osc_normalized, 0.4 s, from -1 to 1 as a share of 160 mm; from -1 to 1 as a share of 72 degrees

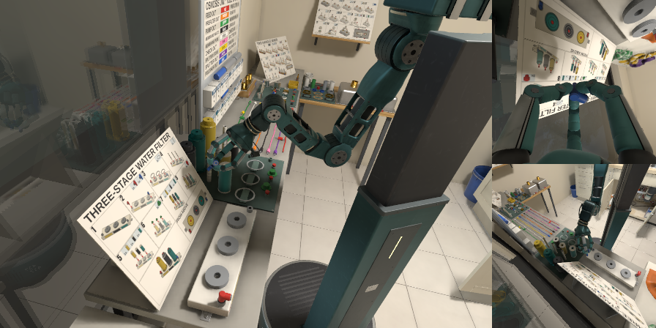R 136 491 195, -27 77 -58, -84 10 53, 8, tips 0 -11 149, 11 6 149, -12 7 149. Base. Camera -564 664 697, 77 -30 -56, -31 -95 9

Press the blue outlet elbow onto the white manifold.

[-0.265, -0.280, -0.222, -0.156, -0.280, 0.401, 0.38, 0.000, 0.000, 0.000, 0.000, 0.000, 0.000, 0.000, 0.000, 0.000, 0.000, 0.000, 0.000]
